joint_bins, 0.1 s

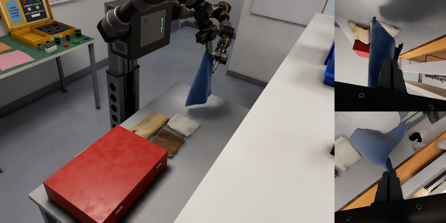R joints 132 8 -109 106 -50 22 31, 490 25 413, 19 29 -94, 22 92 33, 2. L joints 85 64 -104 123 -24 10 67, 455 183 225, 16 -81 -56, 98 19 1, 2. Torso joints 794. Base. Camera 1027 -1113 941, -45 66 -60, 80 60 7

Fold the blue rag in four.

129 127 127 127 129 130 141 1 131 128 128 128 123 130 129 5 128 128 128 128
